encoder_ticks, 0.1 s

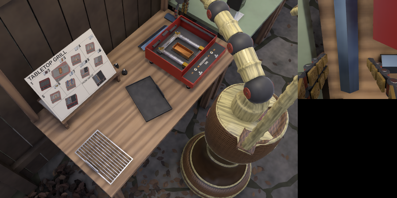R joints 44 71 7 30 0 72 151, 645 -590 888, -1 0 -100, 25 97 0, 80. Torso joints 247. Base. Camera 184 794 2218, 23 -44 -87, -89 -45 0
2546,2860,2123,2385,2046,2871,3761,80,247,0,0,2048

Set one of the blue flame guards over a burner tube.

2546,2864,2131,2388,2045,2851,3761,80,247,0,0,2048
